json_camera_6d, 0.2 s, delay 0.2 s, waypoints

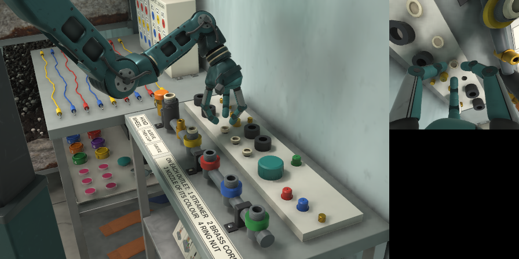R 79 -33 1166, 5 87 49, -77 -28 57, 32, tips 0 -25 152, 21 12 152, -21 12 152. Base. Camera 1468, -5 -87 -48
{"arm": {"position": [0.079, -0.033, 1.166], "rotation": [-0.635, 0.400, -0.660, -0.771, -0.278, 0.573], "gripper": 0.032, "thumb": [0.000, -0.025, 0.152], "index": [0.021, 0.012, 0.152], "middle": [-0.021, 0.012, 0.152]}, "base": [0.000, 0.000, 0.000]}

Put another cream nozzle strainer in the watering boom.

{"arm": {"position": [0.080, -0.029, 1.168], "rotation": [-0.635, 0.404, -0.659, -0.771, -0.278, 0.573], "gripper": 0.033, "thumb": [0.000, -0.025, 0.152], "index": [0.022, 0.012, 0.152], "middle": [-0.022, 0.012, 0.152]}, "base": [0.001, 0.000, 0.000]}
